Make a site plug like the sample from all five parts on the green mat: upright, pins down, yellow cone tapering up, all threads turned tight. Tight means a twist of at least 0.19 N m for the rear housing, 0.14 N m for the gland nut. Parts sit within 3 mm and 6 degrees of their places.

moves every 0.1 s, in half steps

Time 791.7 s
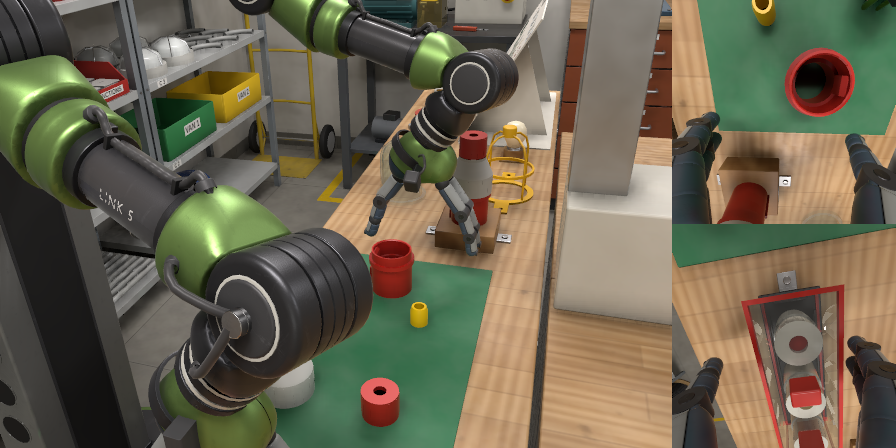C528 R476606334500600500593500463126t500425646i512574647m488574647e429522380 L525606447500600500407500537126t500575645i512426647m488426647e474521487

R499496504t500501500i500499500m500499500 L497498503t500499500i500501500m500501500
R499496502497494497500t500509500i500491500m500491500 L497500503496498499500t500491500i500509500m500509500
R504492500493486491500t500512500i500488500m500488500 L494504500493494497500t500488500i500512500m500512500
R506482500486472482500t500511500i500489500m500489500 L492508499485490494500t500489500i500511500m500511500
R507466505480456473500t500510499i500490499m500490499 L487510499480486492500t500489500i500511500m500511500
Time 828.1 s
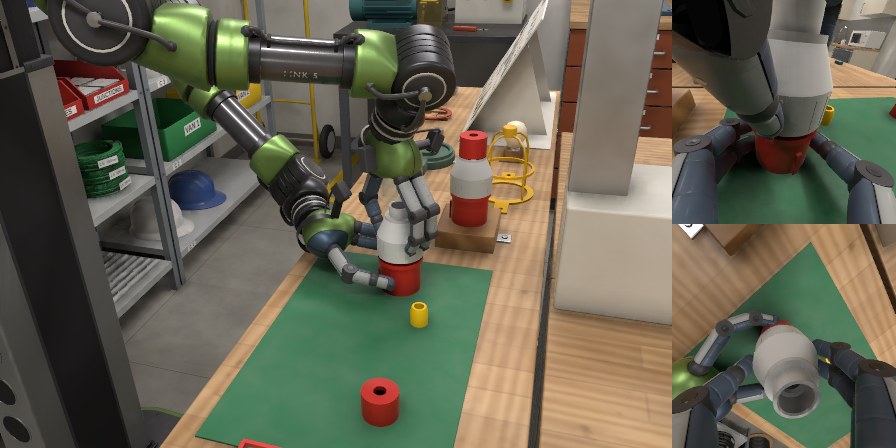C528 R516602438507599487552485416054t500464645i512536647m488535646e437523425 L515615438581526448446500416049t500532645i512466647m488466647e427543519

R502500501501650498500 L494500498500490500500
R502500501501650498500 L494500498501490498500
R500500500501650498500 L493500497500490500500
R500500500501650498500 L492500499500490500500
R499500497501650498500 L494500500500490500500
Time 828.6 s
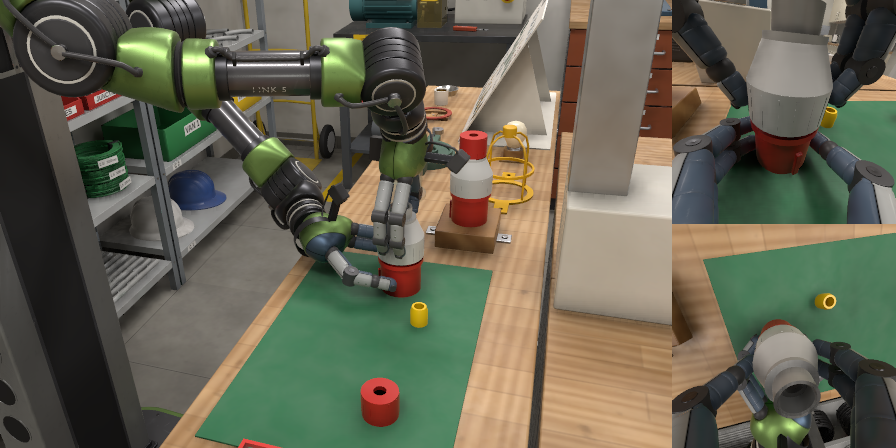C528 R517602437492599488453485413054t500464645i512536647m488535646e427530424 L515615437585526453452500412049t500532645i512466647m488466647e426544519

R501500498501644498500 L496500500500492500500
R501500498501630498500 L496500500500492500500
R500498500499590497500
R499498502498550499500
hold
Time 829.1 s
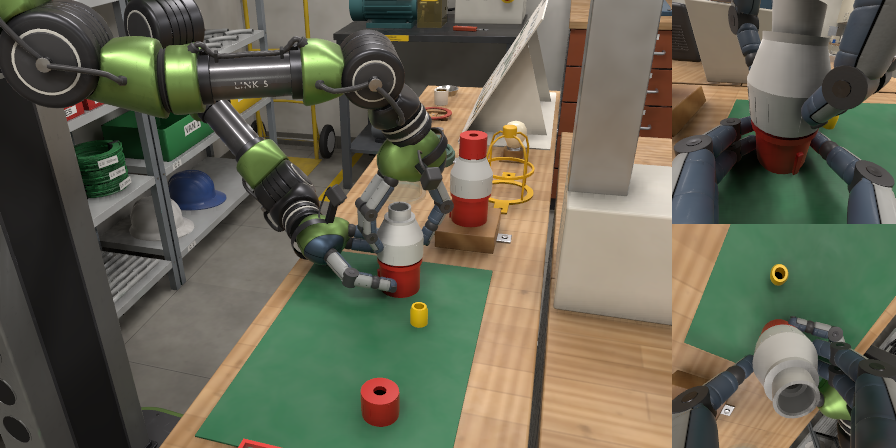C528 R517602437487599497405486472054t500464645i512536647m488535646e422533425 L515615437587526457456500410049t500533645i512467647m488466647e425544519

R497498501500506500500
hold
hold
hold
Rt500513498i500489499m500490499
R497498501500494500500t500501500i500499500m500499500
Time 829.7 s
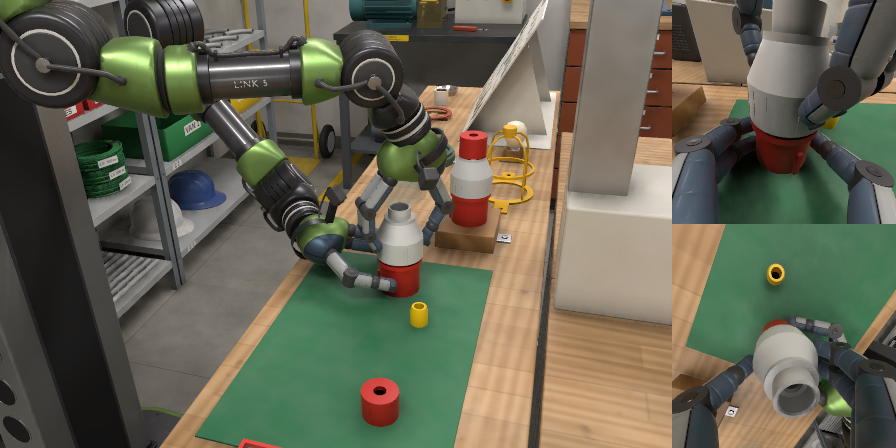C528 R517602437487599497404486474055t500464645i512537647m488535647e422533426 L515616437587526457456500410049t500533645i512467647m488466647e425544519

R497498501500480500500t500498500i500501500m500501500
R497500501500458500500t500497500i500502500m500502500 L497500501500502500500
R497500503499420502500t500497500i500503500m500504500 L497500501500504500500
R495500502499386502500t500493500i500507500m500508500 L497500501500508500500
R497498503500364500500t500493500 L497500501500508500500
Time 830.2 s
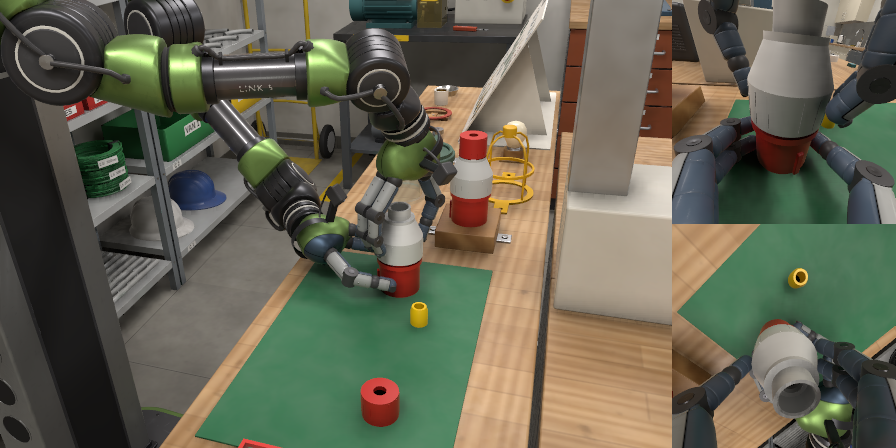C528 R516602437488599490426485435067t500458645i512542647m488541647e424532425 L515616437586526455454500411049t500533646i512467647m488466647e425544519

R497496503503354499500t500495501i500504500m500505500 L497500501500510500500
R497496503503350499500 L497500501500510500500
R497496501503348499500 L497500501500510500500
R496498500502348501500t500501500 L499500502500510500500
R496498500502350501500 L499500502500510500500
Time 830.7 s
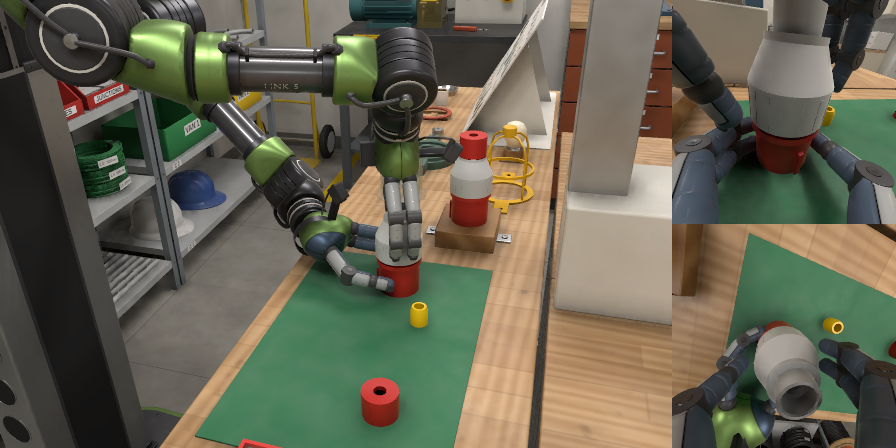C528 R516602437503599485519485403073t500454646i512544647m488544647e432527424 L515616437583526450448500414049t500533646i512467646m488467646e426544519

R496498500501350503500 L499500502500510500500
R496498500501350503500 L499500502500510500500
R496496500501350503500 L499498502500510500500
R494496498501350503500 L499498502500510500500
R494496498499350502500 L499498502500510500500
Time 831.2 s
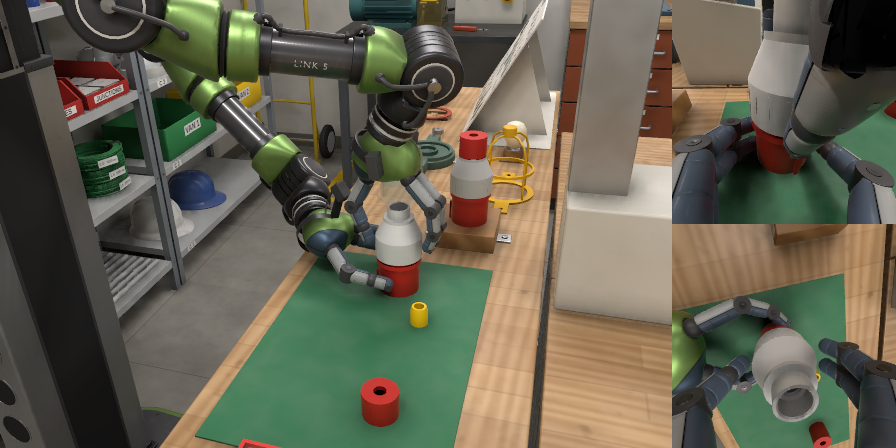C528 R516602437514599495593485468072t500455646i512544647m488544647e442520426 L515616438579526445443499418049t500533646i512467646m488467646e427543519

R494498498499350502500 L498500499500510500500
R497498497499350502500 L498500499500510500500
R497498497499350502500 L498500499500510500500
R499498497499348502500 L498498499500510500500
R499498497497348501500 L500498500500510500500
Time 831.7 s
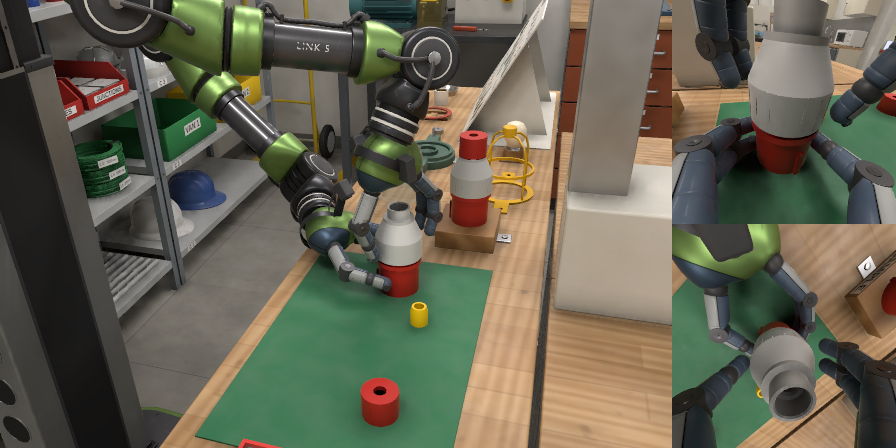C528 R516602437511599510575485565072t500455646i512544647m488544647e442519430 L515616438575526440438499422049t500533646i512467646m488467646e429543518

R499498497498348499500 L499498502501510498500
R497498497498350499500 L499500502500510500500
R499498497498350499500 L498500499500510500500
R500498500498350499500 L498498499500508500500
R500498500498350499500 L498498499500508500500
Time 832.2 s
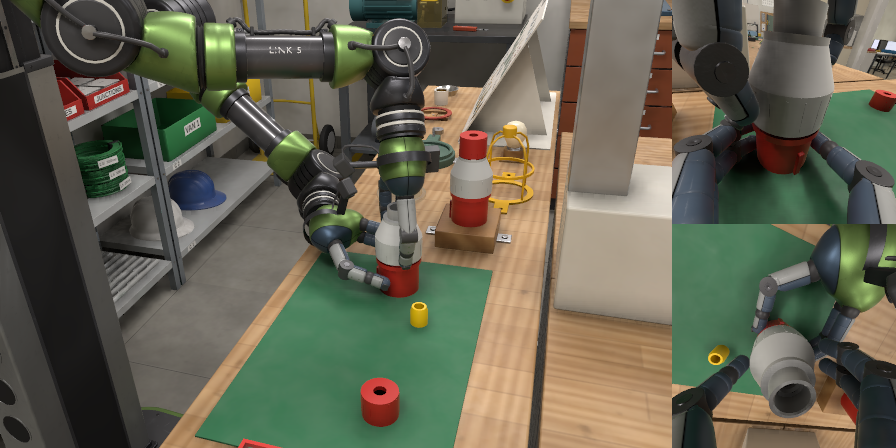C528 R517602437497599515481485597072t500455646i512544647m488544647e432527431 L515616438572526435433500426049t500533646i512467646m488467646e431543518

R500498500498350499500 L498498499500510500500
R500498500499350497500 L500500500500510500500
R500500500501350498500 L499500502500510500500
R500500500501356498500 L499498502500508500500
R500498500501370498500 L500498500500508500500
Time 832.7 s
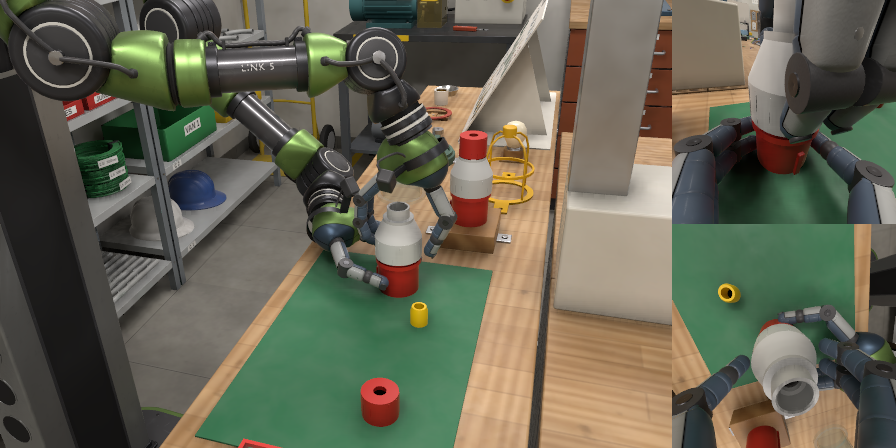C528 R517602437486599505407485533072t500455646i512544647m488544647e424532428 L515616438567526431428499430049t500533646i512467646m488467646e433543517

R500498500501408496500
hold
hold
hold
hold
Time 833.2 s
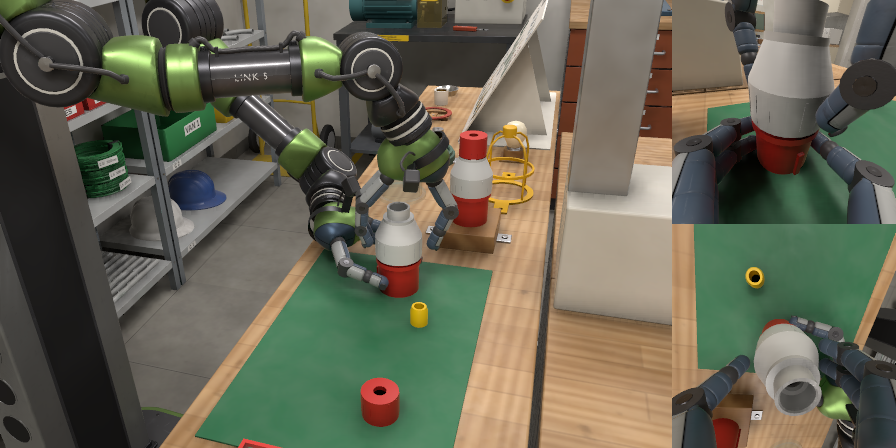C528 R517602437486599501401486503072t500455646i512544647m488544647e422533426 L515615438566526429427499432049t500533646i512467646m488467646e434543517

R498500499500500500500
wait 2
Rt500508500i500492500m500492500
R497498501500502500500t500511500i500488500m500488500
Rt500512500i500488500m500488500
R498498499500506500500t500501500i500499500m500499500
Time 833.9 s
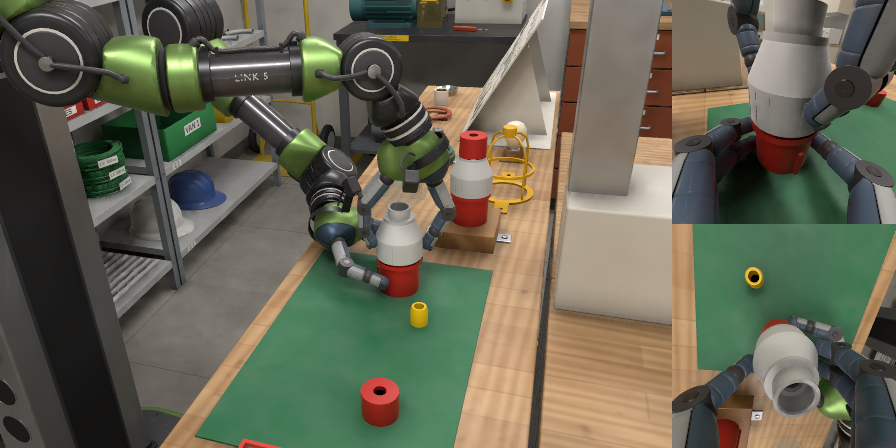C528 R517602437486599501401486504057t500463646i512538647m488536647e422533427 L515615438566526429427499432049t500533646i512467646m488467646e434543517

R498498499500520500500t500509498i500493499m500495499
R498498499500542500500t500518495i500486497m500488497 L496500499501498498500
R496498499500578500500t500523493i500482496m500483496 L496500499501496498500
R495498496500610500500t500521494i500482496 L496500499500492500500
R495498496498634499500t500525493i500479495m500481496 L496498499500492500500
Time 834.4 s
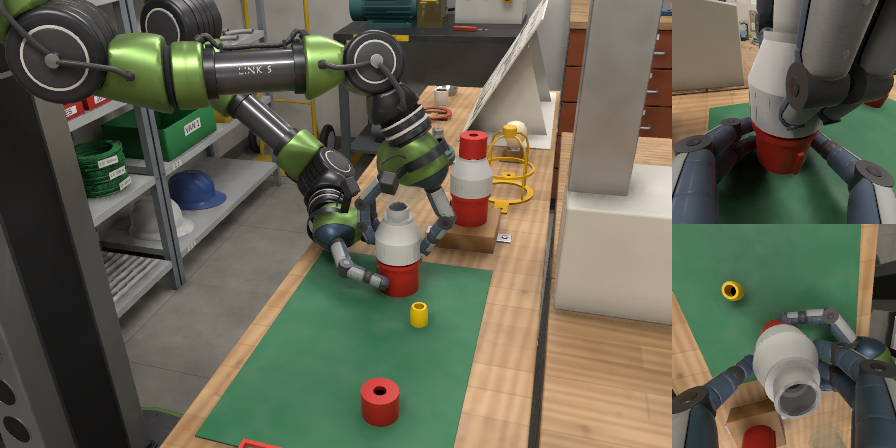C528 R517602437488599508412485546055t500464645i512537647m488535646e423533428 L515616438568525431429500430049t500533646i512467646m488467646e433543517

R494498498498644499500t500525494 L496498499502490501500
R494498498497646501500 L498498499500490500500
R494498498499648502500 L499500497500490500500
R494498498499648502500 L499500497500492500500
R494498500499648502500 L499500497500492500500
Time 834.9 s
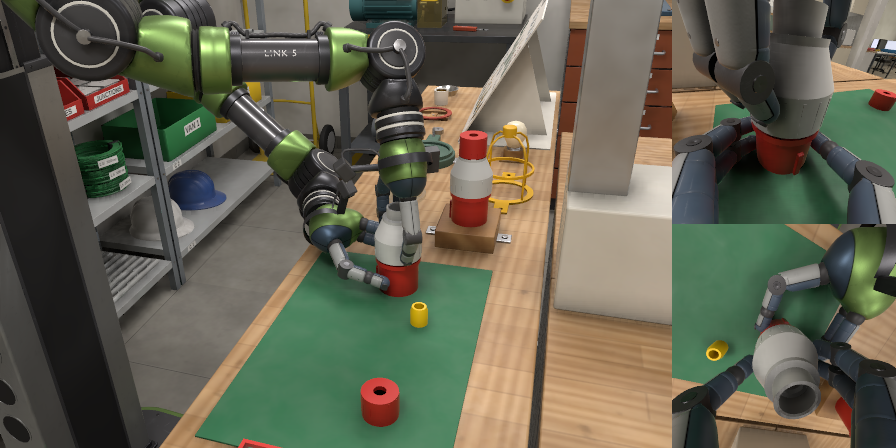C528 R517602437500599515493485599054t500464645i512536646m488535646e431528430 L515616438572526435433500426049t500533646i512467646m488467646e430543518

R493496502499646502500 L497498497500492500500
R493496502499646502500 L498498495500490500500
R492496503499646502500 L498500495500490500500
R492498503501648503500 L498500495500490500500
R494498504502648501500 L498500495500492500500
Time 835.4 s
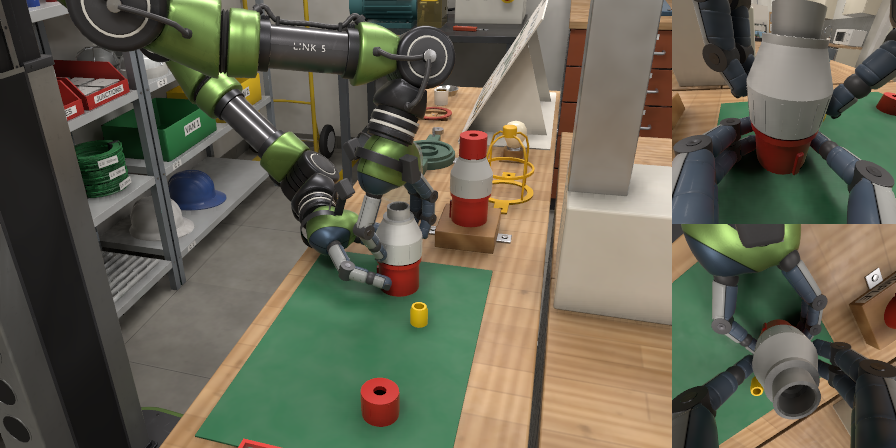C528 R516602437513599507580486558054t500464645i512536646m488535646e440520431 L515615438576526440438500421049t500533646i512467646m488466646e429543518

R494498504502648501500 L498500495500492500500
R495498507502646501500 L495500496501492498500
R495498507504646501500 L495500496501490498500
R498498506504646501500 L495500496500490500500
R498498506503648499500 L495500496500490500500
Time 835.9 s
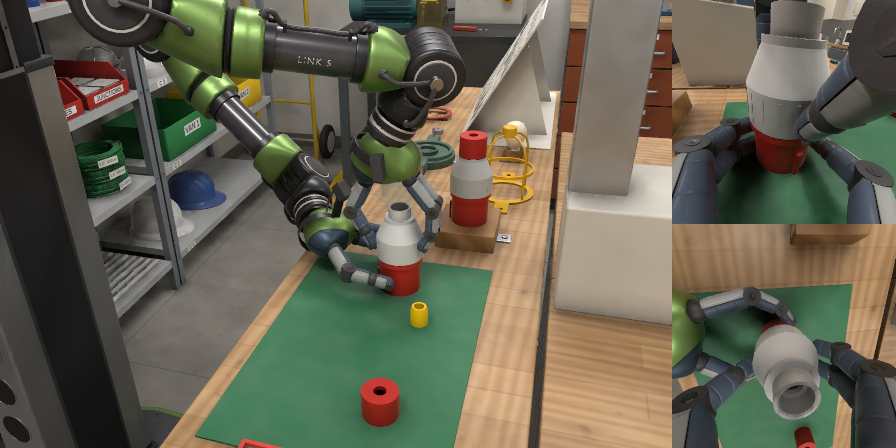C528 R516602437513599493592486463054t500464645i512536646m488535646e443518427 L515616438580526445443500418049t500533645i512467646m488466647e427543519

R500498504503648499500 L495500496500492500500
R500498504503648499500 L493500495500492500500
R501498503503646499500 L493500495500492500500
R501498503503646499500 L493500495500490500500
R501498503501646498500 L493500497502490501500
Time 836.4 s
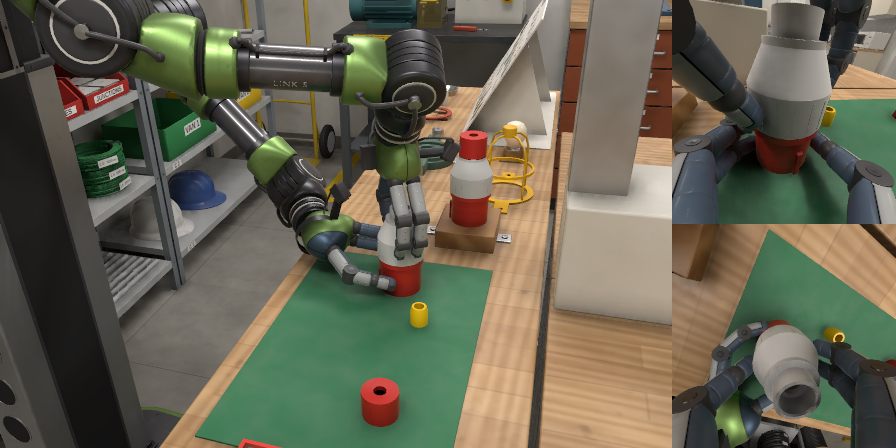C528 R516602437501599486516486402054t500464645i512536646m488535646e435525424 L516615438583526450449499414049t500532645i512467647m488466647e426543519

R502498501501646498500 L493500497502490501500
R500498500501646498500 L494500500500492500500
R500498500501644498500 L494500500500492500500
R500498500499636497500 L494500500500492500500
R501498498499626497500 L496500500500492500500
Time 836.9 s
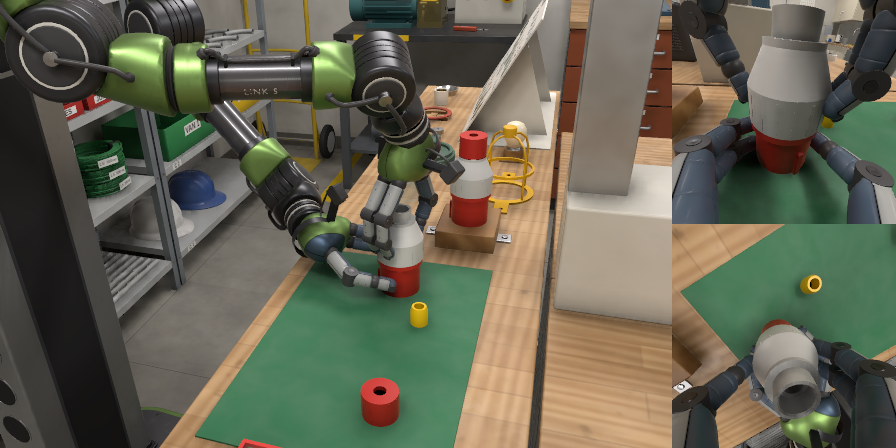C528 R517603437488599491427485434054t500464645i512536646m488535646e425532424 L515615437586526455454499411049t500533645i512467647m488466647e425544519

R501498498499606497500 L496500500501494498500
R500498500501584498500 L497500501501494498500
R500498500501554498500
hold
R498498499498512499500
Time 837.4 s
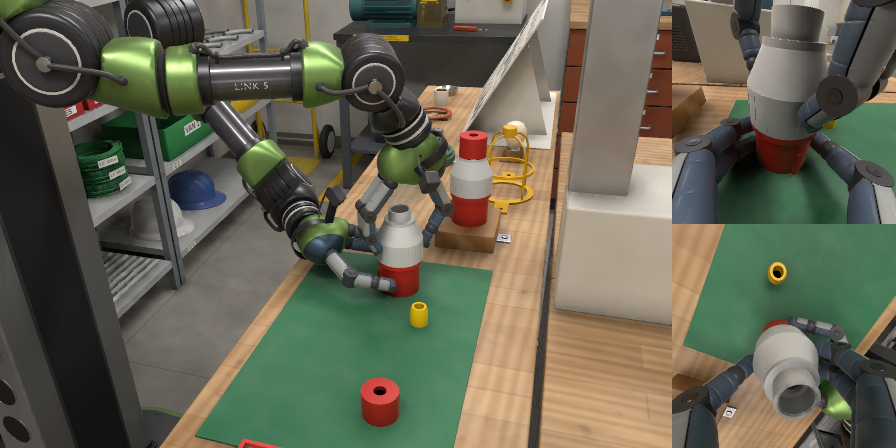C528 R517603437486599497405486473054t500464645i512536646m488535646e422533425 L515616437587525457456500410049t500533645i512467647m488466647e425544519

hold
hold
hold
L498498499500492500500
L498498499500486500500
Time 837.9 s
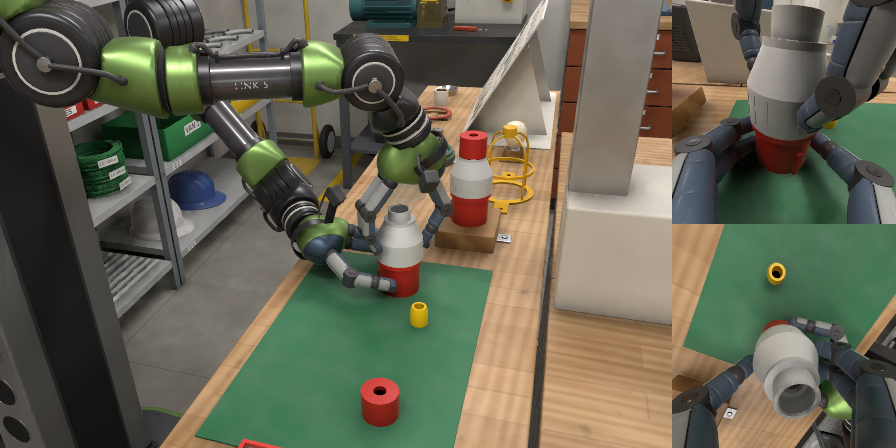C528 R517603437486599497405486473054t500464645i512536646m488535646e422533426 L515616437587525458457500410049t500533645i512467647m488466647e425544519

L498498499500478500500
L496498499500472500500
hold
L498500499502484501500
hold
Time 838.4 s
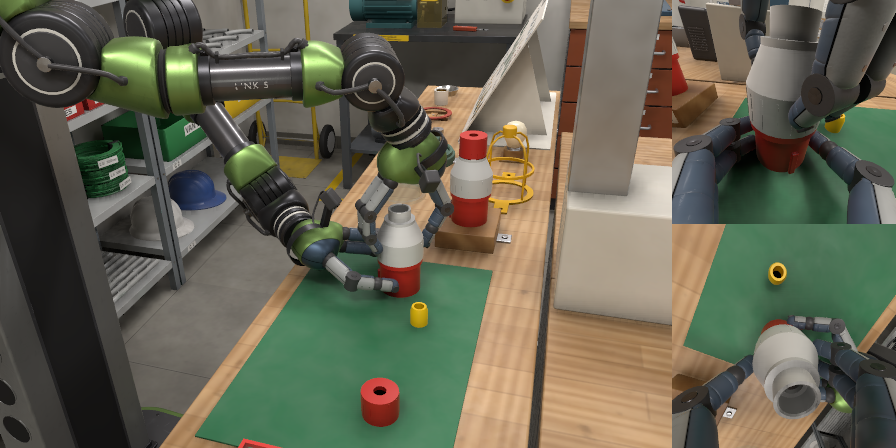C528 R517603437487599497405486473054t500464645i512536646m488535646e422533426 L515616437591526469467500405049t500532645i512466647m488466647e425544518

L499498502500494500500
hold
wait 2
Rt500513498i500489499m500491499
R497496501500502500500t500501500i500499500m500499500 Lt500479495i500522494m500521494
R497490501t500499500i500501500m500501500
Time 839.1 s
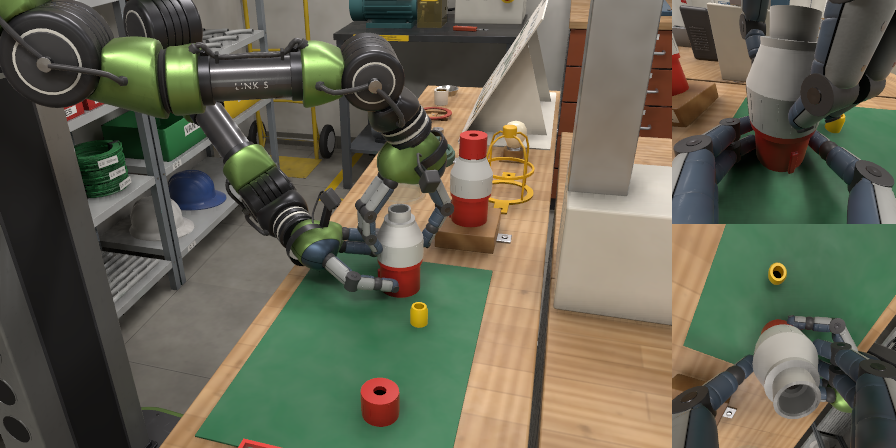C528 R517603437487599497405486473056t500464645i512537647m488536646e422533426 L515616437592526469468500405049t500532645i512465647m488466647e425544518

R498484499t500497500i500503500m500502500
R501484487500502496500t500497500i500504500m500504500 L500498500
R503488471501500492500t500495500i500506500m500507500
R508496441502498488500t500495500i500504500m500505500
R514500413503496486500i500502500
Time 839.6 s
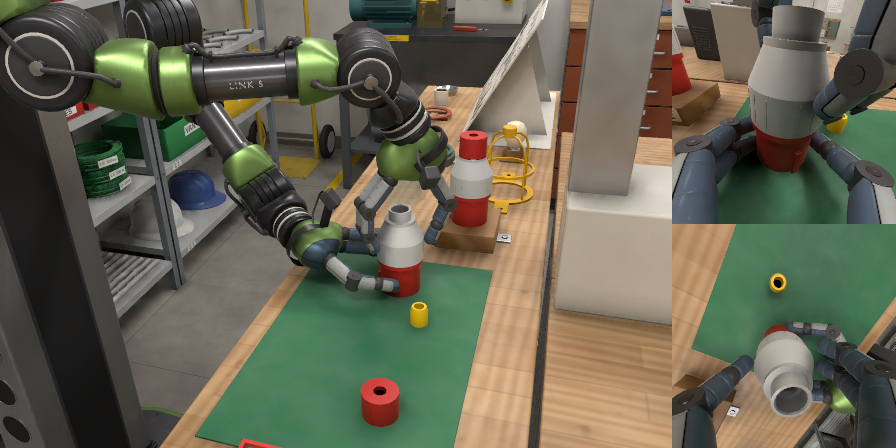C528 R518600434490599497404489473067t500458645i512543647m488542647e421534424 L515616437592526470469500405049t500533646i512467647m488467646e425544518

R519506396504496484500
R519514396504496484500
R513524422503498486500t500500501
R507532454
R501526481
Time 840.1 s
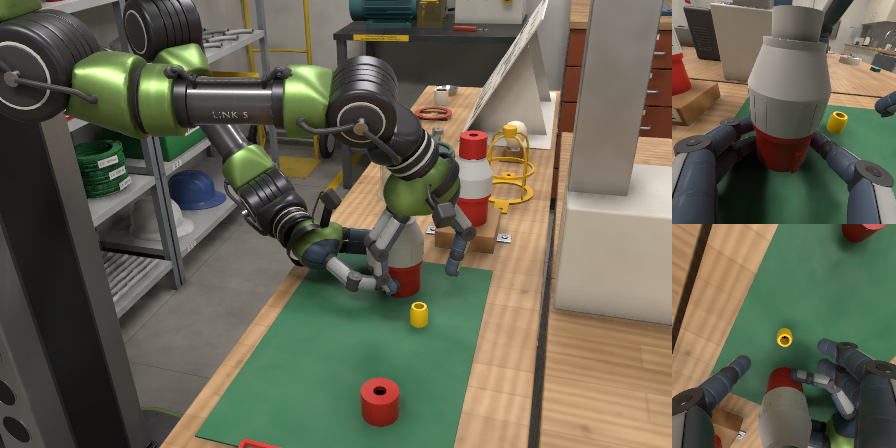C528 R521604416499600500404499470070t500456646i512543647m488542646e420535418 L515616437592526471469500405049t500533646i512467647m488467646e425544518

R498514495501500498500
hold
hold
hold
R498506499t500504500i500496500m500496500
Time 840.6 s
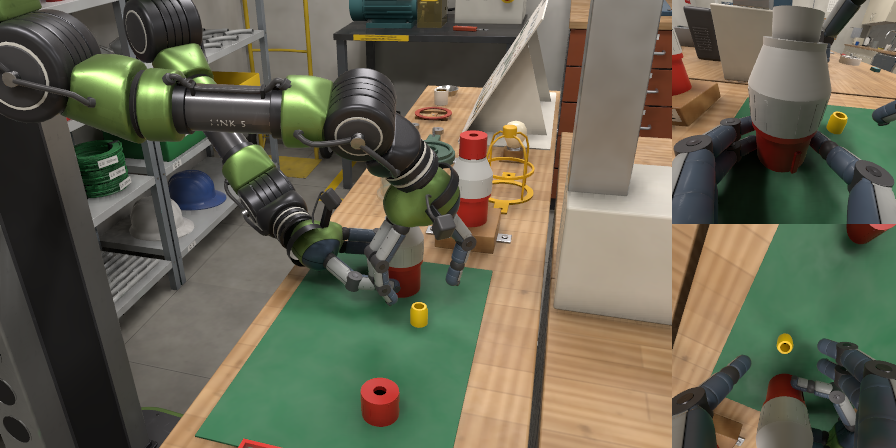C528 R521606415500600500404500470069t500456646i512543647m488542646e420535417 L515616437592526470469500405049t500533646i512467647m488467646e425544518

R497512501t500512500i500488500m500488500
R497518501i500488500m500488500
R497520501t500512500i500488500m500488500
R497520501t500513500i500488500m500488500
R497520501t500513500i500488500m500488500
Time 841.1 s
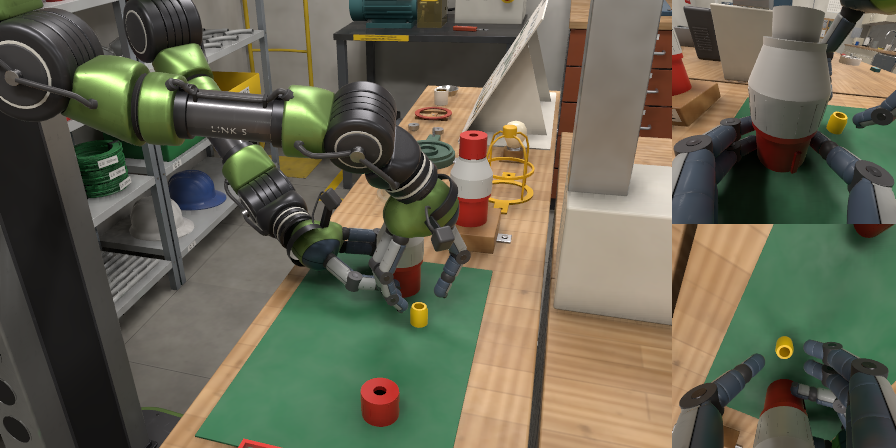C528 R521610416500600500404500470036t500473646i512527647m488526647e420534417 L515616437592526470469500405049t500533646i512467647m488467646e425544518

R498520499t500513500i500488500m500488500
R498520499t500506500i500489500m500493500
R497520501t500505500i500494500m500495500
R497518501t500503499i500499499m500499499
R497514501t500507498i500498499m500496499
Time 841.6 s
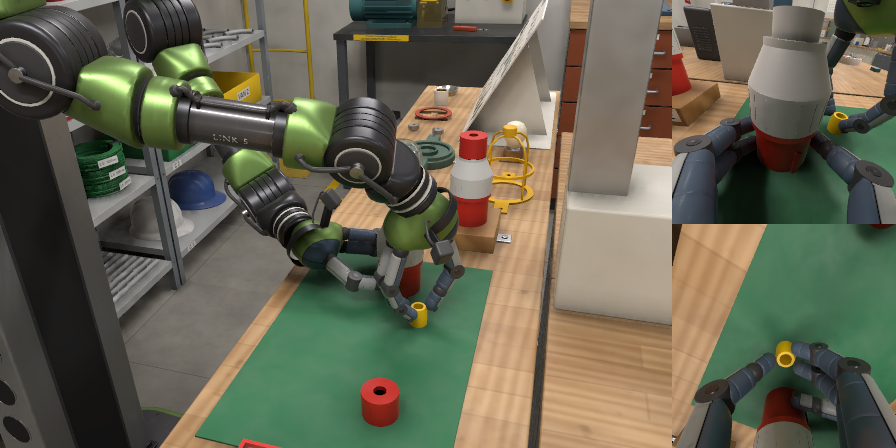C528 R521614416500600500404500470016t500484646i512516646m488517646e421534417 L515616437592526470469500405049t500533646i512467647m488467646e425544518

Rt500502499m500499500
Rt500504498i500495499m500497499
Rt500507497i500493498m500495498
Ri500492498
Rt500508498m500495499
R497494501500498500500i500492498m500495499
R497480501
R497454501500496500500t500508497
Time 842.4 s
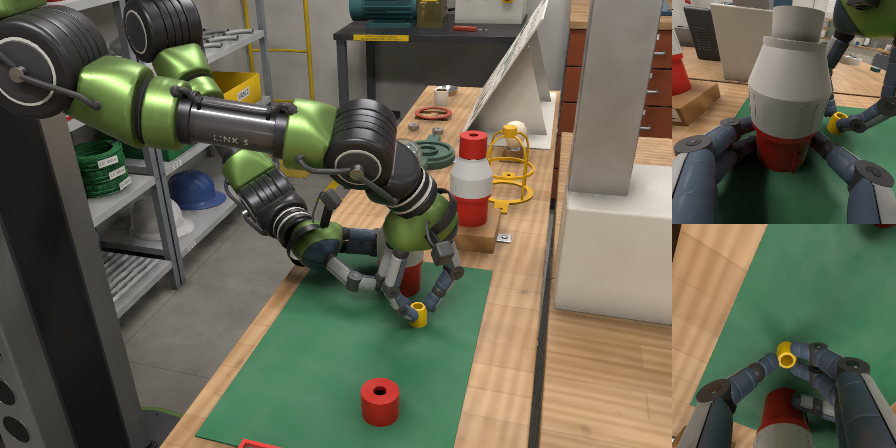C528 R521614416500600500405500470011t500486645i512515647m488514646e422534417 L515616437592526470469500405049t500533646i512467647m488467646e425544518

R498418499500496500500t500508497i500491497
R497388503500492500500
R495372513500486500500
R490372532500474500500
R486382559500460500500
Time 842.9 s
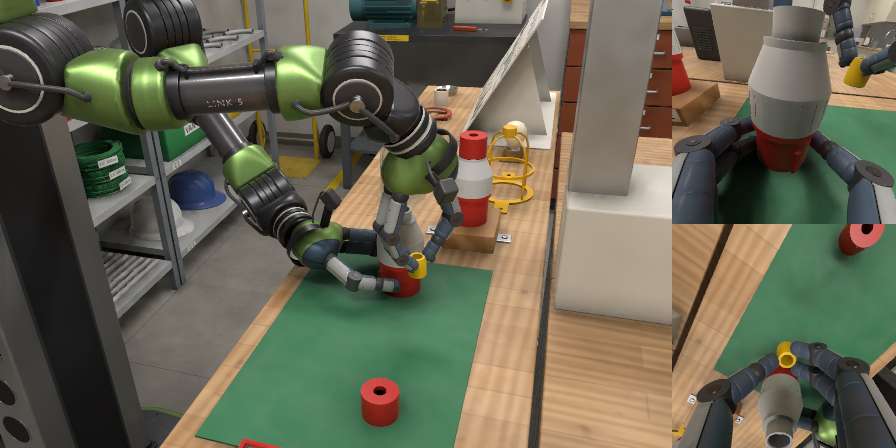C528 R521594417501600500407501463011t500486645i512515647m488514646e418535418 L515615437592526470469500405049t500533646i512467647m488467646e425544518

R481404581500448500500
R477434598499440502500
R478462595499442502500
R481482576502454501500
R487492551502470501500
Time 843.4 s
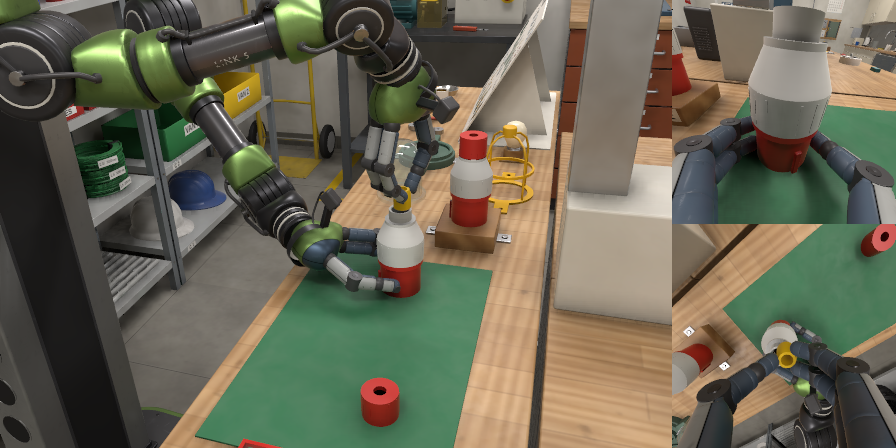C528 R517580434500600499427500432011t500486645i512515647m488514646e418535421 L515616437592526470469500405049t500533646i512467647m488467646e425544518

R492496525502484501500
hold
hold
hold
R499514502
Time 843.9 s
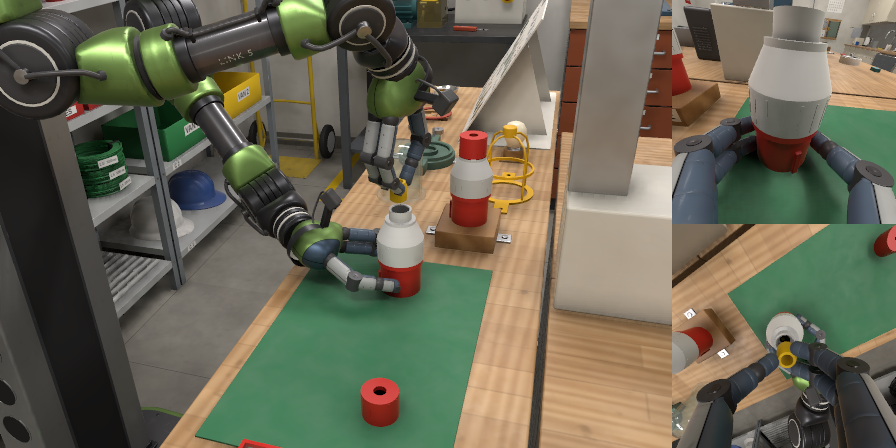C528 R517580437500600500432500427011t500486645i512515647m488514646e419535422 L515616437592526470470500405049t500533646i512467647m488467646e425544518

R499528502
R499538502
R500536500
R498524499 Lt500477494i500520494m500519496
hold
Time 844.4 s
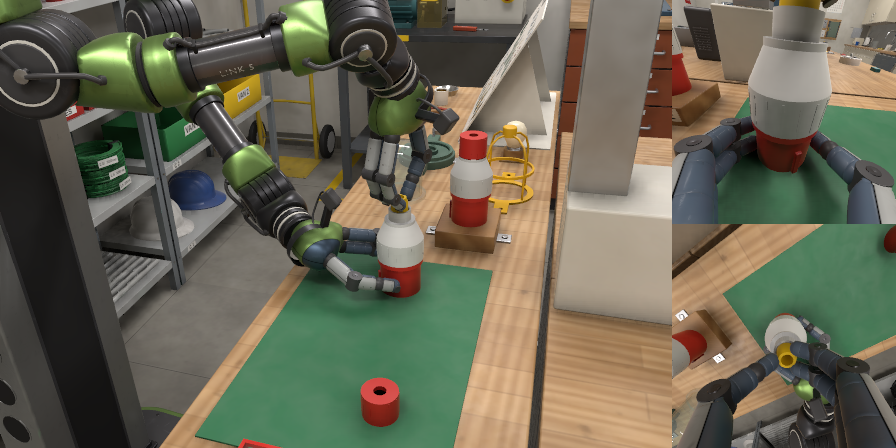C528 R517586437500600500432500427011t500486645i512515647m488514646e419535422 L515615437592526470470500405049t500533646i512467647m488467646e425544518

R497504501
hold
hold
hold
Rt500504499i500495498m500498499
R497498501500498500500t500499500i500499500m500499500
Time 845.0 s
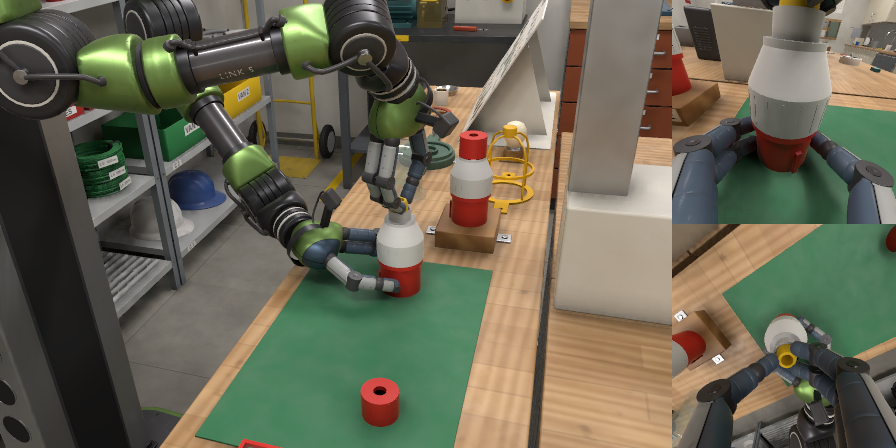C528 R517587437500600500432500427011t500486645i512515647m488514646e418535422 L515615437592526471470500405049t500533646i512467646m488467646e425543518

R497492501t500498500i500502500m500502500
R497484501500496500500t500497500i500503500m500503500
R498478499500488500500t500497500i500504500m500505500
R499472497497474501500t500492500i500508500m500509500
R498466489492446505500t500484500i500515500m500516501
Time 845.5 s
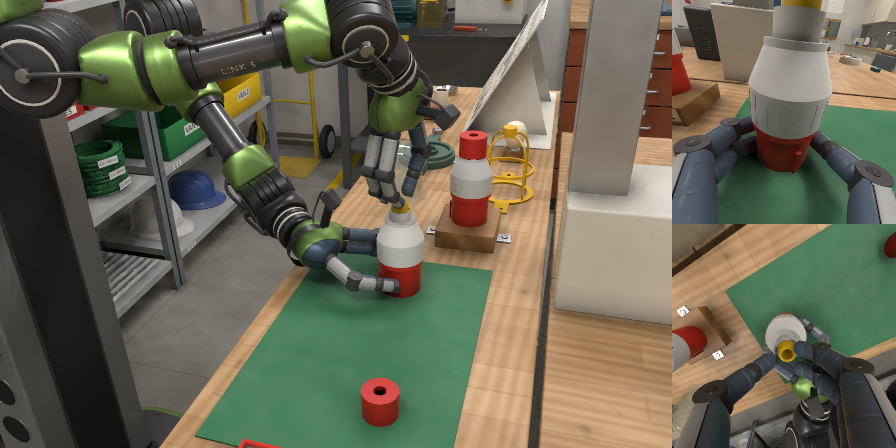C528 R517584438500600500436500423021t500481645i512520647m488519646e419535422 L515615437592526471470500405049t500533646i512467646m488467646e425544518

R495462474481422510500t500479500i500519500m500520501
R490468453467402513500
R486478432452394513500
R481488417439394508500
R477496410431394501500
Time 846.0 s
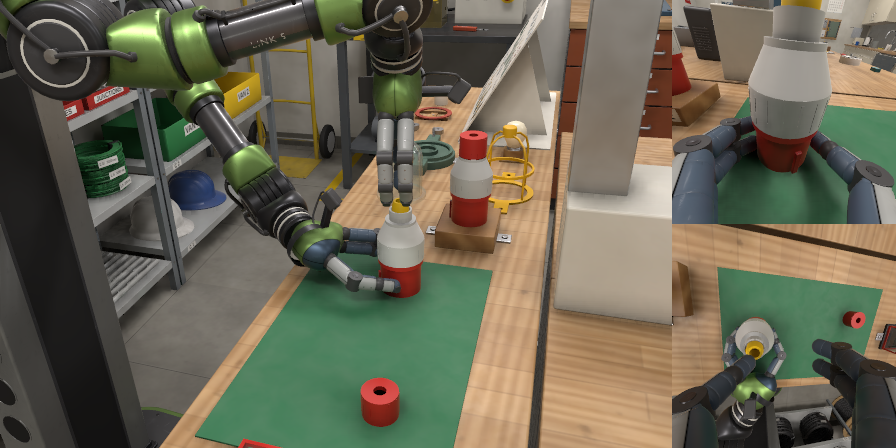C528 R515579427501597475493475403060t500461645i512538647m488538647e428530422 L515616437592526470470500405049t500533646i512467646m488467646e425544518

R473500404433394491500
R472500397442390484500
R469500387458384481500
R468500378474378485500
R468500374485374490500
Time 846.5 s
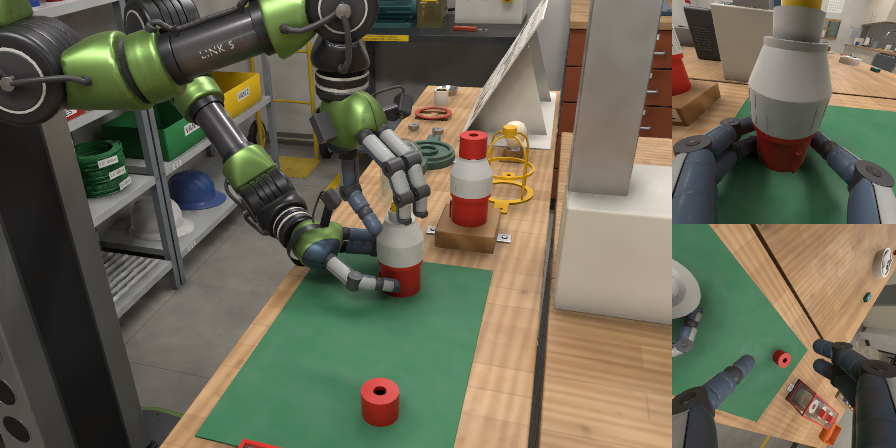C528 R511579406540581457553442439061t500461645i512538647m488538647e413537420 L515615437592526470469500405049t500533646i512467646m488467646e425544518

R470504372490372492500
R473518376495374496500
R477538384499376504500
R482568403499392523500
R488596427495410545500
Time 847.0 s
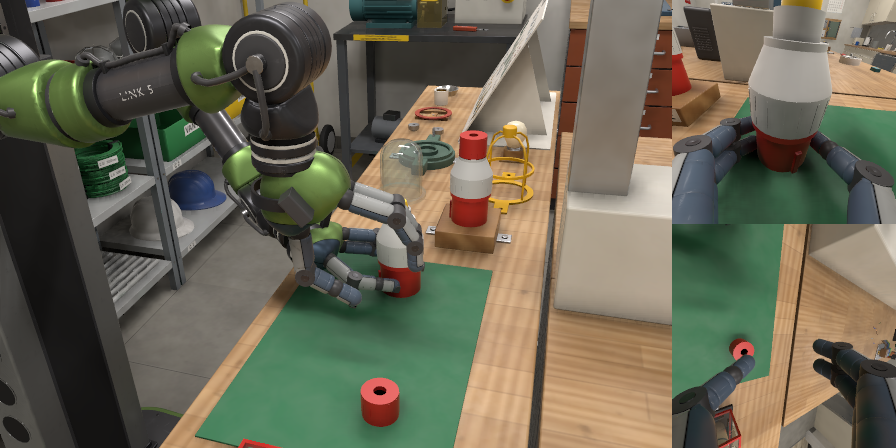C528 R507584382560580501580440501061t500461645i512538647m488538647e407539411 L515615437592526471470500405049t500533646i512467646m488467646e425543518

R495608457489434562500
R501606481482456568500
R501582496483474555500
R499558504485484537500
R495532502
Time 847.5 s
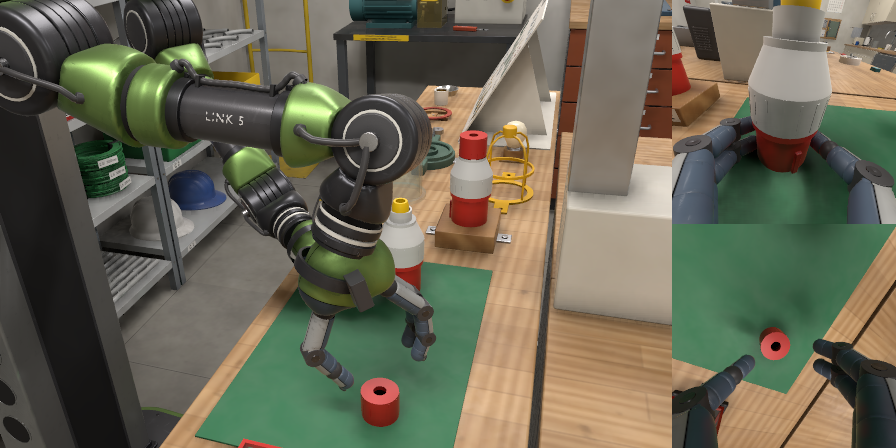C528 R506604376523597508591476533061t500461645i512538647m488538647e429528404 L515616437592526470469500405049t500533646i512467646m488467646e425544518

hold
hold
hold
R499498502
hold
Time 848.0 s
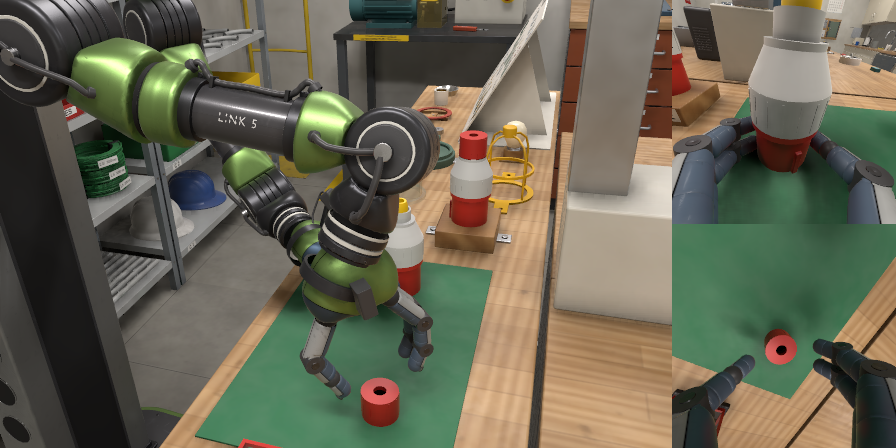C528 R506606376520598507591479535061t500461645i512538647m488538647e431526404 L515615437592526471470500405049t500533646i512467646m488467646e425544518

hold
hold
R499498502
hold
hold
R499498502
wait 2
R497510501t500505500i500495500m500495500
R498522499
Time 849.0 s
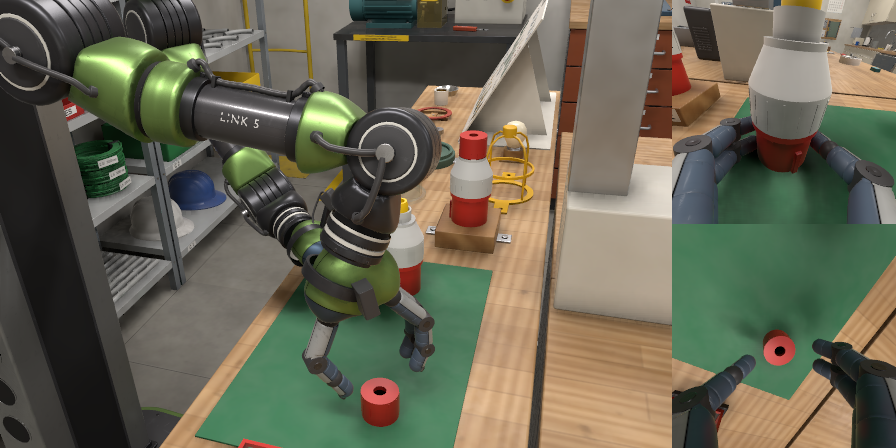C528 R506607377520598507591479535057t500462645i512537647m488537647e431526404 L515615437592526471470500405049t500533646i512467646m488467646e425544518

R498534499501500503500t500505500i500495500m500495500
R499536497t500505500i500495500m500495500
R498538499t500505500i500495500m500495500
R498534499t500505500i500495500m500494500
R496526500t500505500i500495500m500494500
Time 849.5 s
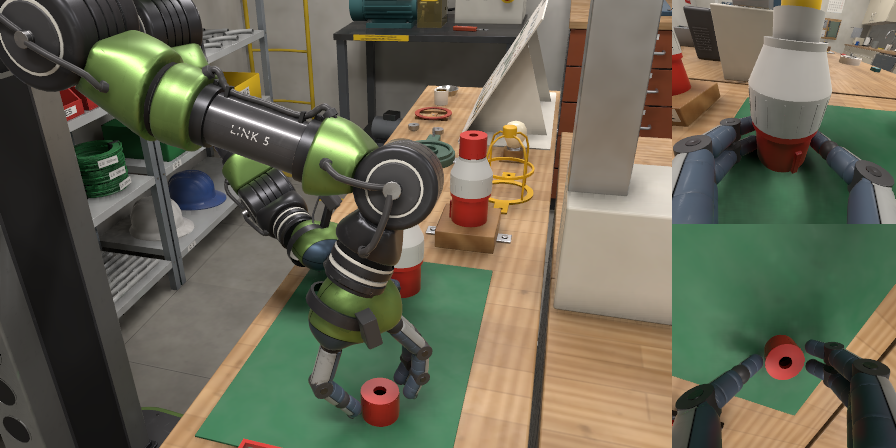C528 R506614376519598508592480535043t500470645i512530647m488529647e436523403 L515616437592526471470500405049t500533646i512467646m488467646e425544518

R497512501t500505500i500494500m500494500
Rt500505500i500494500m500494500
Rt500505500i500494500m500494500
Rt500501500i500499500m500499500
Rt500505498i500496498m500496498
R497490501500498500500t500510496i500492497m500492497
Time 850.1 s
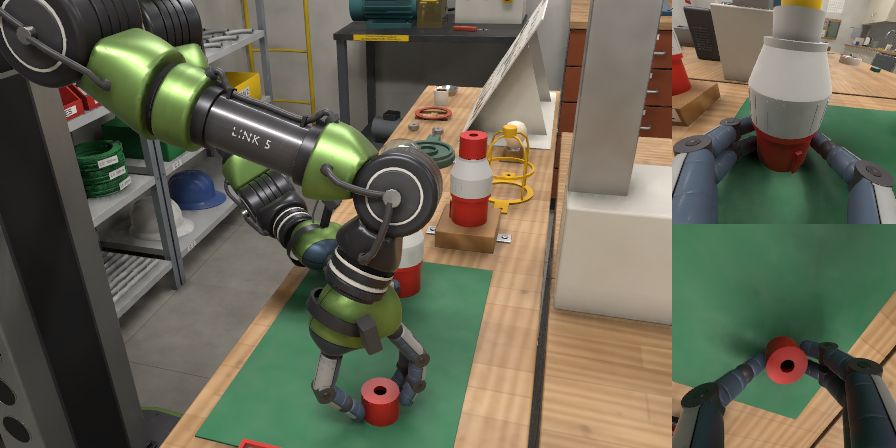C528 R506616376519598508592480535034t500473645i512525647m488525647e437522402 L515615437592526471470500405049t500533646i512467646m488467646e425544518

R497476501500494500500t500514496i500490497m500489497
R497448501500488500500 L504498500500506500500
R497416501501480498500t500512497 L515498499500516500500
R499386502501472498500m500490497 L529496496501526498500
R500366504500464500500 L543498495501538498500
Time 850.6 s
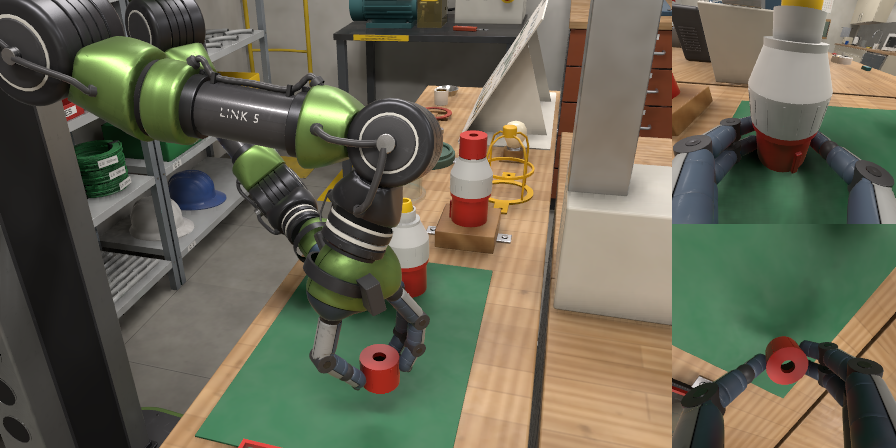C528 R506602376518598510587479545032t500475645i512524646m488524647e431526404 L518615436589525462461500408049t500533646i512467646m488467646e426543517

R506362517500448500500 L550500494500544500500
R513364533500430500500 L552502494500548500500
R523386556500408500500 L549502495501548503500
R532414577500390500500 L542502497502542501500
R538448594499376502500 L530500499501532503500
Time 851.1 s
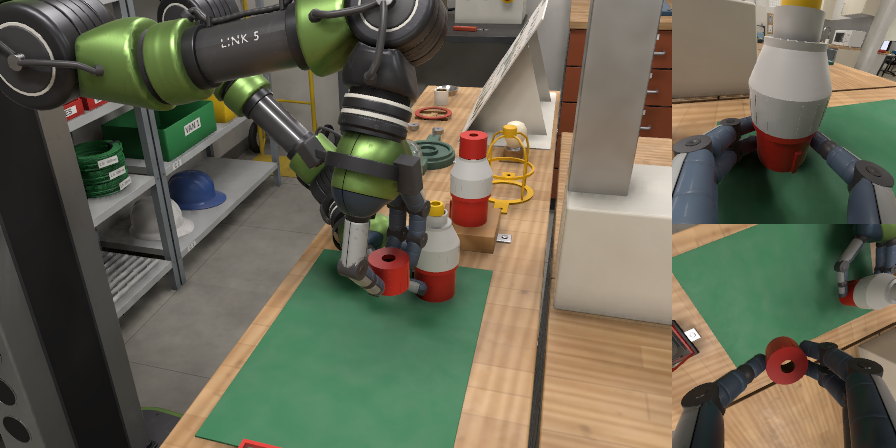C528 R510579385510598518549479585032t500475645i512524646m488524646e429529409 L527616434573525437435500424049t500533646i512467646m488467646e442540512

R544472603499370502500 L517498500
R546488608498368499500
R547494611500370500500 Lt500476493m500518496
R545498610501370498500 L500498500501500498500
R547498611501370498500
